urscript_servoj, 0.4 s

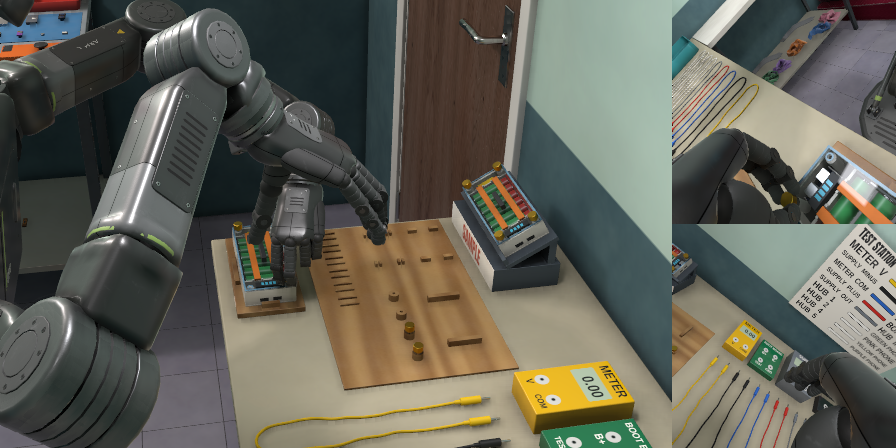R joints 126 56 -76 114 -91 99 -123, 434 -228 358, 0 0 -100, 100 0 0, 96, tips 15 -12 123, 21 106 124, 4 106 125, -13 107 122, -28 104 102. L joints 104 44 -111 93 132 -59 -76, 457 144 51, 0 0 -100, 31 95 0, 5, tips 15 -38 123, 24 -58 125, 5 -58 124, -10 -43 56, -22 -42 51. Torso joints 217. Base. Camera 300 -1028 856, 16 84 -52, 98 -19 0
servoj([2.2039, 0.9809, -1.3276, 1.9919, -1.5830, 1.7219, -2.1408]) # right
rq_move(0) # right
set_thumb([0.015, -0.012, 0.123]) # right
set_index([0.021, 0.106, 0.124]) # right
set_middle([0.004, 0.106, 0.125]) # right
set_ring([-0.013, 0.107, 0.122]) # right
set_little([-0.028, 0.104, 0.102]) # right
servoj([1.8136, 0.7714, -1.9452, 1.6254, 2.3037, -1.0333, -1.3313]) # left
rq_move(241) # left
set_thumb([0.015, -0.038, 0.123]) # left
set_index([0.024, -0.058, 0.125]) # left
set_middle([0.005, -0.058, 0.124]) # left
set_ring([-0.010, -0.043, 0.056]) # left
set_little([-0.022, -0.042, 0.051]) # left
set_torso([0.217])
set_base([0.000, 0.000, 0.0000])

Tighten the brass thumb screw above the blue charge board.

servoj([2.2050, 0.9821, -1.3268, 1.9935, -1.5815, 1.7229, -2.1399]) # right
servoj([1.7536, 0.4583, -1.8849, 1.2970, 2.2591, -1.6588, -2.1458]) # left
rq_move(255) # left
set_thumb([0.015, -0.054, 0.116]) # left
set_index([0.022, -0.049, 0.121]) # left
set_middle([0.005, -0.050, 0.121]) # left
set_ring([-0.011, -0.042, 0.056]) # left
set_little([-0.021, -0.042, 0.051]) # left
set_base([0.000, 0.000, 0.0003])
